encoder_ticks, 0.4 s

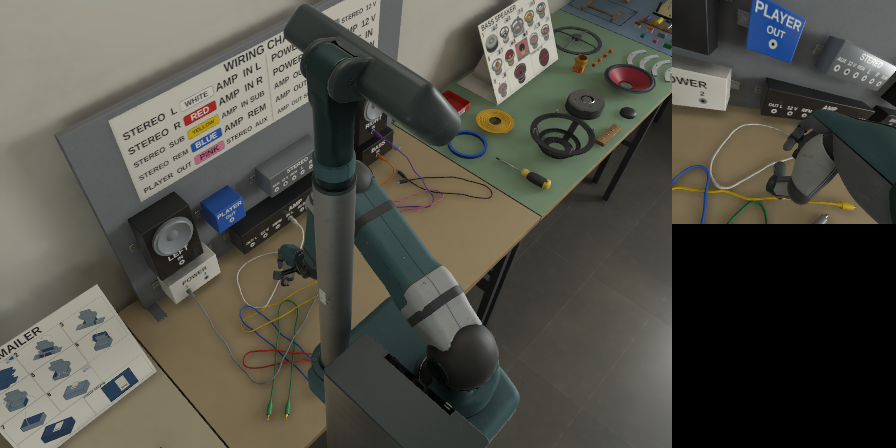R joints -81 62 108 -33 30, 114 558 86, -28 21 -94, 54 84 3, 11, tips 17 28 106, 17 66 108, 7 44 74. Torso joints 803. Base. Camera -382 -157 1326, 45 46 -77, 71 -70 0
1121,2750,3278,1673,2395,11,17,28,106,17,66,108,7,44,74,803,0,0,2048

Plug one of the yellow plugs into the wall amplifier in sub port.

1174,2729,3344,1590,2058,12,17,28,106,17,66,107,7,44,74,803,0,0,2048
